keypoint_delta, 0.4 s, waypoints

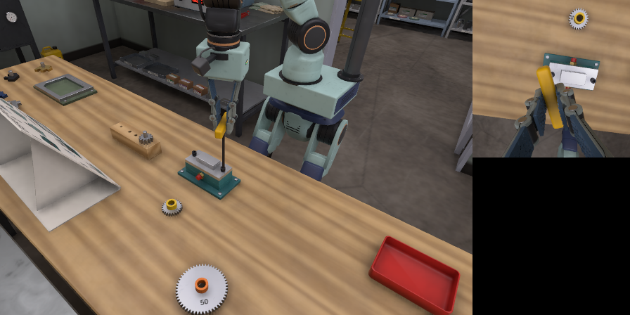R -20 389 603, 0 100 -1, -97 0 24, 17. Base. Camera 596, 2 63 78, 100 -3 0

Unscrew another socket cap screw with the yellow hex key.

R499506501481500522522500478 B500500500
